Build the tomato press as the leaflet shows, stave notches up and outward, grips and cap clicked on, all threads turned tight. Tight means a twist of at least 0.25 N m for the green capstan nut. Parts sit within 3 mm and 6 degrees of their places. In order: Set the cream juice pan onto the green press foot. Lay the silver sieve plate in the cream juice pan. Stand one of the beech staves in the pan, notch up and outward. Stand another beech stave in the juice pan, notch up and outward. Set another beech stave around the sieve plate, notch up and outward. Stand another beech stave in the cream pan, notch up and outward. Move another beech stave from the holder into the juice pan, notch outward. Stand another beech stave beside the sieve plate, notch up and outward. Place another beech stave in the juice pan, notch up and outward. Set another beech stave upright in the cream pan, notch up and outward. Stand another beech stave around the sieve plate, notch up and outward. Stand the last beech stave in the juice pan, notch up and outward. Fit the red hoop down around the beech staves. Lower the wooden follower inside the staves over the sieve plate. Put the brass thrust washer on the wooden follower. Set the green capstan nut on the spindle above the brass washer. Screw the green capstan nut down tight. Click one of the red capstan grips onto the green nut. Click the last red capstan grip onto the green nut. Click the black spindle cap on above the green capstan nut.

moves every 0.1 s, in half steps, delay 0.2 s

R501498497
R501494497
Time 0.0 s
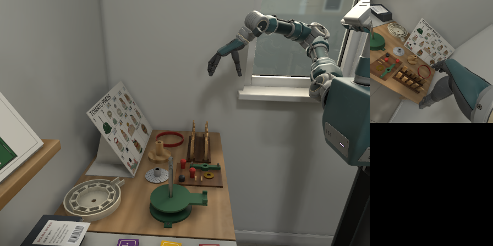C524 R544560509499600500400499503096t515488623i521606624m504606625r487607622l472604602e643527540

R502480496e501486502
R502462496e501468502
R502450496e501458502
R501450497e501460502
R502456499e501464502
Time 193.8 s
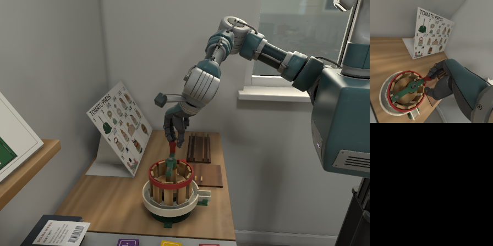C524 R494592422499600500452500588029t515524624i524569625m506568624r490539564l479539558e540521471

R503498498r500501501
R502482499m500502502r500501501
R496480508m500502502
R491488518m499500500r500500501
R490506521m500499499
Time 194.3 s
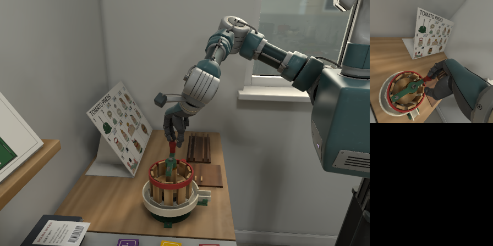C524 R494590422500600500452500588030t515524624i524569625m507570626r491540565l479539560e540520472

R492518517m500499499
R496524508
R500522500
R502512496
R502504496
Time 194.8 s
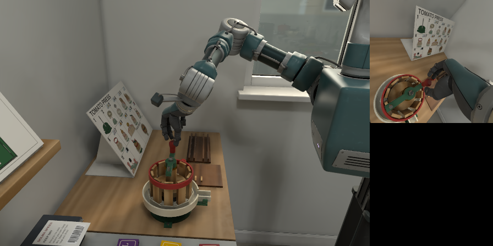C524 R492594426500600500452500588030t515524624i524569625m506569625r491540566l479539560e541522474

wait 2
R501502497t500505500i500495500m500495500
Ri500490500m500490500
R502504499t500505500i500495500m500495500
Rt500505500i500495500m500501500
R504502495t500504500i500501500
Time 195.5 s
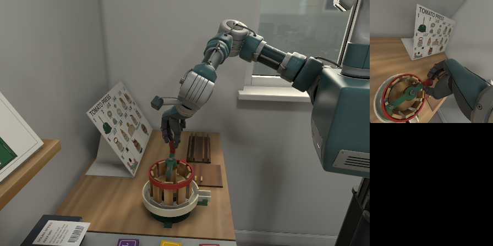C524 R492595426500600500452500588020t515528624i524563625m506565626r491540566l479539560e540523474

Rt500503499i500497500m500495499
R502498496t501508497i499494498m500490497r500500498l500500497
R502494499t501511496i498491497m499489496r500500497l501500497
R502490496t501513496i498491497m499489496
Rt501515495r500500497l501501497
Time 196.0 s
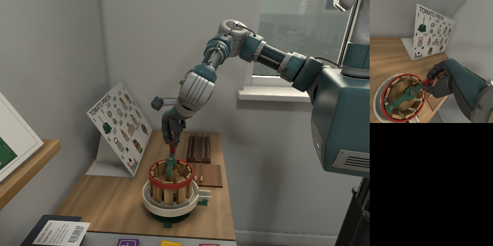C524 R492595427500600500452500588017t515531624i524562625m507565626r491540565l479539558e540523474

Rt501517494i499491497m500488495r500500497
Rt500510497i499495498l500500498
R503500498t500509497i499495498m500490496r499500497l500500498
Rt500510496l500500498
R502498496t500511496i499494498r500501498l500501498
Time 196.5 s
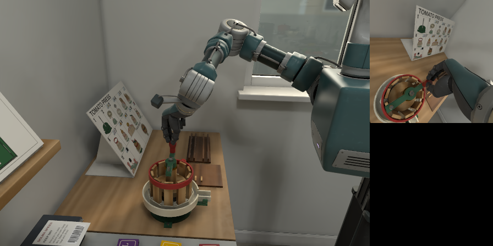C524 R492594426500600500452500588008t517538622i523557624m506563625r491540561l479540554e541522474

R502486496t500510496i499495498r500501498l500501498
R501476497t500509497
R501478497t500506498i499497499m500491496r500501499l500501499
Rt500501500i500499500m500499500r500501499
Rt500502500i500498500m500499501r500501499
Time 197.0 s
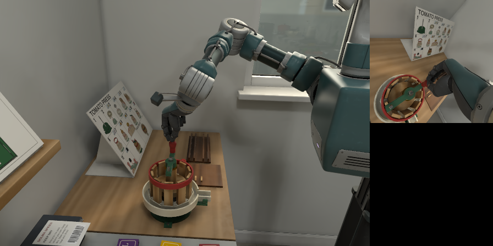C524 R492591426500600500452500588000t516544620i523554623m506554622r490541557l478541552e541521475

Rt499491504i501505502m500506503r500499507l501498506
hold
Rt499491503
hold
R503498498r500500502l500500502
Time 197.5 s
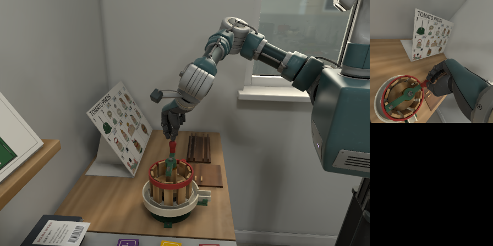C524 R491591426500600500452500588007t515537624i523559625m506559625r490540563l479540557e541521475

Re501494497
Rr500500502
Rl500499501
Rt500499500i500501500m500501500
R504498495t500493500i500507500m500507500
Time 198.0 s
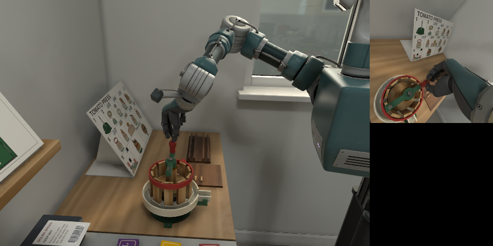C524 R492590426500600500452500588011t515534624i524560625m506560625r490540566l479539559e541520474

R508494490t500491500i500509500m500509500
R512492482
R513494477
R512496478
R509500482
R507502488
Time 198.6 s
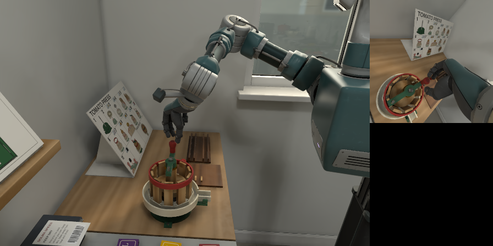C524 R494589423500600500452500588029t515525624i524569625m506569625r490540566l479539560e541519472

R504506495
R502512496
R502522496
R502520496
R502512499
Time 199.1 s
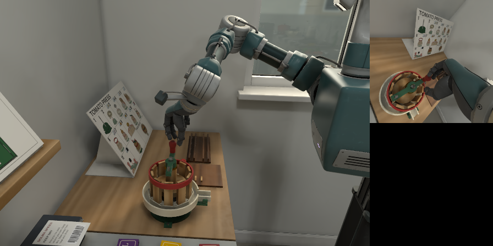C524 R495591422500600500452500588029t515525624i524569625m506569625r490540566l479539560e540521471

hold
Ri500501501
Rm500501501
Ri501502501
Ri501503501
R502514496
R502518496
R502520496i501504501
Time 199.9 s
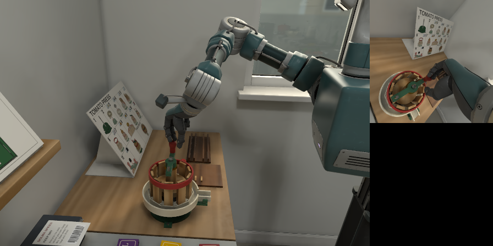C524 R494592422499600500452499588028t515525624i523568625m506569625r490540566l479539560e539521471

R502524496m500502501
hold
Ri501505502
Rm501502502
Ri502506502m501503502
hold
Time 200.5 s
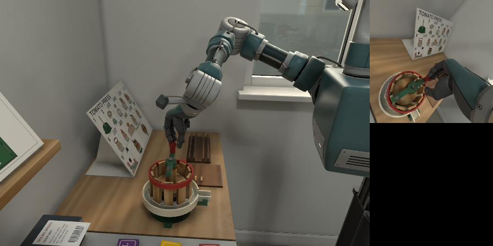C524 R494592422498600501452498588028t515525624i523568625m506569625r490540566l479539560e539521471

R502512496
R501498497m500503502
R501490497i501506501
R500486500
R499488506i499498499m500500499
R494494516i499496499m500498499
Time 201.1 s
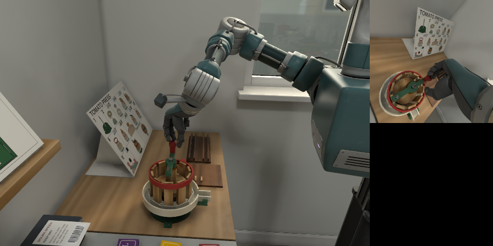C524 R494591422500600500452500588033t515525624i525574627m507571627r490540566l479539560e540521472

R490504521i499496499m500498499e506500513
R491514518
R495520511
R499524503
R501516497
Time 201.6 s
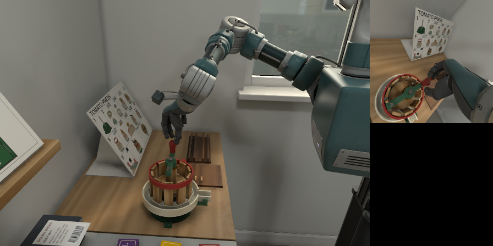C524 R492593426500600500452500588030t515524624i524570625m507570626r490540566l479539560e541521474

hold
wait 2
R502502499t500504500i500496500m500495500
R502504499t500509500i500491500m500494500
R503506498t500505500i500495500m500494500
R502504496t500504500i500495500m500499499
